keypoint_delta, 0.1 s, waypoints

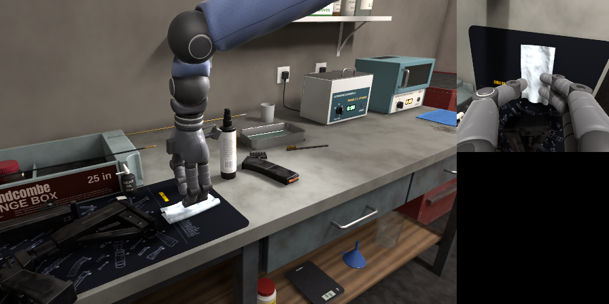R -104 369 626, -10 99 13, 57 16 -81, 22, tips 0 -22 177, 15 22 179, -15 22 179. Camera 419, -1 39 92, 100 1 0

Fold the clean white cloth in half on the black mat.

R506487488524510468520497474t500500500i500499500m500499500
